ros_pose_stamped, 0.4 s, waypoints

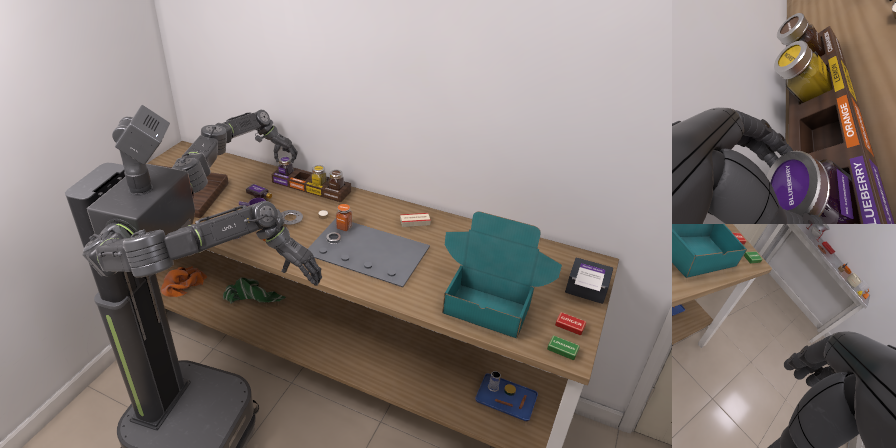R 576 -64 311, 0 0 -100, 100 0 0, 81, tips 13 -10 103, 18 89 104, 3 90 105, -11 90 102, -24 88 86. L 127 809 105, 0 0 -100, -96 -28 0, 50, tips 15 -8 105, 20 -71 105, 5 -70 105, -8 -35 48, -18 -35 44. Base. Camera 1090 -1155 1348, -29 76 -59, 94 34 -2
right_pose: {position: {x: 0.5760, y: -0.0641, z: 0.3111}, orientation: {x: 0.707, y: 0.707, z: -0.002, w: 0.000}}
right_gripper: {position: 0.0806}
right_thumb: {thumb_x: 0.0126, thumb_y: -0.0104, thumb_z: 0.1033}
right_index: {index_x: 0.0177, index_y: 0.0890, index_z: 0.1043}
right_middle: {middle_x: 0.0033, middle_y: 0.0896, middle_z: 0.1053}
right_ring: {ring_x: -0.0105, ring_y: 0.0899, ring_z: 0.1022}
right_little: {little_x: -0.0237, little_y: 0.0878, little_z: 0.0858}
left_pose: {position: {x: 0.1275, y: 0.8095, z: 0.1048}, orientation: {x: 0.800, y: -0.600, z: 0.001, w: 0.000}}
left_gripper: {position: 0.0500}
left_thumb: {thumb_x: 0.0154, thumb_y: -0.0076, thumb_z: 0.1046}
left_index: {index_x: 0.0203, index_y: -0.0709, index_z: 0.1053}
left_middle: {middle_x: 0.0051, middle_y: -0.0696, middle_z: 0.1051}
left_ring: {ring_x: -0.0082, ring_y: -0.0349, ring_z: 0.0477}
left_little: {little_x: -0.0181, little_y: -0.0347, little_z: 0.0435}
base: {forward: 0.0000, left: 0.0000, turn_left: 0.000}

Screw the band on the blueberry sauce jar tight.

right_pose: {position: {x: 0.5752, y: -0.0651, z: 0.3116}, orientation: {x: 0.707, y: 0.707, z: -0.001, w: 0.000}}
left_pose: {position: {x: 0.1269, y: 0.8091, z: 0.1064}, orientation: {x: 0.907, y: -0.421, z: -0.003, w: -0.001}}
left_gripper: {position: 0.0601}
left_thumb: {thumb_x: 0.0138, thumb_y: -0.0028, thumb_z: 0.1046}
left_index: {index_x: 0.0204, index_y: -0.0754, index_z: 0.1053}
left_middle: {middle_x: 0.0053, middle_y: -0.0755, middle_z: 0.1050}
left_ring: {ring_x: -0.0082, ring_y: -0.0341, ring_z: 0.0498}
left_little: {little_x: -0.0181, little_y: -0.0347, little_z: 0.0450}
